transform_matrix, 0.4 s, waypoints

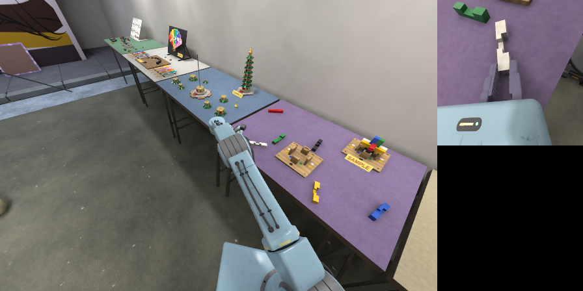R 661 167 19, -4 -90 -44, -100 4 0, 18. Camera 20 201 617, 69 14 -71, 20 -98 0
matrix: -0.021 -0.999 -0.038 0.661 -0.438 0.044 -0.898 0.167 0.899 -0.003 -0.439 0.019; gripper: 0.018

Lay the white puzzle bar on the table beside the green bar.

matrix: -0.043 -0.999 0.004 0.669 -0.521 0.019 -0.853 0.164 0.852 -0.039 -0.521 0.050; gripper: 0.000
